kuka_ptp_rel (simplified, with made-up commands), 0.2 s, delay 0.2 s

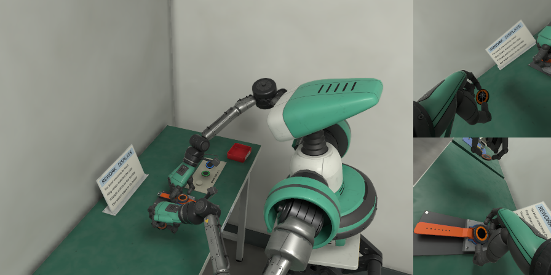R joints 112 40 -117 102 102 -31 -12, 513 -31 29, 0 2 -100, 39 92 2, 34, tips 15 13 109, 16 80 110, 6 43 74, -10 40 66, -21 39 59. L joints 29 68 -27 142 22 -68 60, 489 199 115, 36 -2 -93, -93 5 -36, 21, tips 17 -22 107, 17 -70 108, 6 -45 63, -10 -43 56, -22 -42 50. Torso joints 184. Base. Camera 37 1015 1048, 29 -79 -54, -94 -35 1

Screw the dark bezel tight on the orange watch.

R: PTP_REL {A1 -0.37, A2 -0.12, A3 -0.06, A4 -0.19, A5 -0.28, A6 0.24, A7 0.01}
R: GRIP(25.4)
R: SET_thumb({thumb_x 0.2, thumb_y 6.3, thumb_z -3.5})
R: SET_index({index_x -0.5, index_y -5.6, index_z -3.3})
L: PTP_REL {A1 -0.05, A2 0.07, A3 0.05, A4 0.02, A5 0.02, A6 0.05, A7 0.04}
L: GRIP(5.7)
